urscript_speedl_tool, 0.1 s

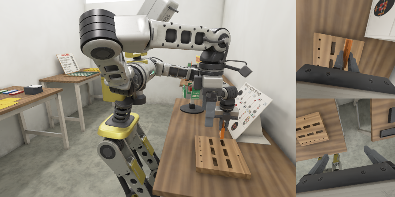R 175 208 485, 0 100 0, -22 0 -97, 110. L 392 442 834, 5 99 16, 96 0 -27, 15. Base. Camera 1277, 0 31 95, 100 1 0

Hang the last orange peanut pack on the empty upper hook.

speedl(in_tool([0.000, 0.000, 0.000, 0.00, 0.00, 0.00]), a=5) # right
rq_move(0) # right
speedl(in_tool([0.217, -0.086, -0.005, -0.04, -0.02, 0.41]), a=5) # left
rq_move(224) # left
set_base([0.000, 0.000, 0.00])
